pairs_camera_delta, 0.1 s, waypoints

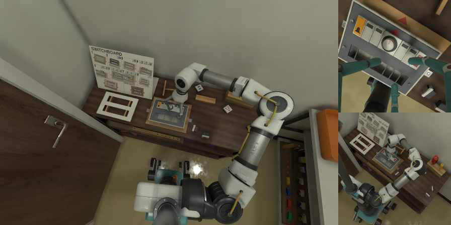R 39 -14 910, -12 47 87, 96 27 -1, 63, tips 0 -38 200, 33 19 200, -33 19 200. Base. Camera 952, 0 -36 -93

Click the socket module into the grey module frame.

position x=+42 y=-11 z=-14 rotation rx=+2.1 ry=+12.1 rz=+15.1 grip=+1 thumb thumb_x=+0 thumb_y=+0 thumb_z=+0 index index_x=+0 index_y=+1 index_z=+0 middle middle_x=+0 middle_y=+0 middle_z=+0
